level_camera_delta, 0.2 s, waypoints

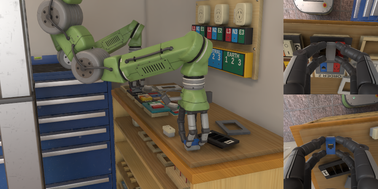R 134 346 826, 0 100 0, -22 0 98, 20, tips 18 -18 147, 18 18 147, -18 18 147, -18 -18 147. L -34 327 1419, -1 100 -1, -31 1 95, 17, tips 18 17 146, 18 -16 147, -18 -17 146, -18 17 146. Base. Camera 391, -1 25 97, 100 2 0

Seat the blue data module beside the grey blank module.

R500500500500500500486t500504498i500494497m500495498r500504498 L500500500501500500486t500495498i500507498m500506498r500494499 B500500500
